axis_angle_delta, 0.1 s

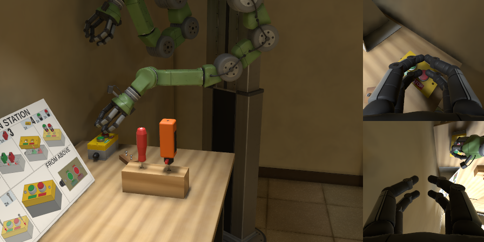R 479 -195 406, 64 -5 -77, -29 91 -29, 18, tips 18 -17 147, 18 17 146, -18 17 147, -18 -17 147. L 547 -74 99, 71 -25 -66, -33 -94 0, 0, tips 19 8 146, 18 -5 146, -18 -9 147, -18 12 146. Base. Camera 1309 1132 579, -66 -68 -31, -72 70 0

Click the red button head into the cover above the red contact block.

right position: 0.1 0.0 0.0; rotation: 0.63 0.77 0.02 0.2; gripper: 1.8; thumb: 0.0 0.0 0.0; index: 0.0 0.0 0.0; middle: 0.0 0.0 0.0; ring: 0.0 0.0 0.0
left position: -0.5 0.4 -2.2; rotation: 0.54 0.84 0.00 1.5; thumb: 0.0 -0.2 -0.1; index: 0.0 0.4 -0.2; middle: 0.0 0.7 -0.2; ring: 0.0 -0.7 -0.2
base: 0.0 0.0 0.0
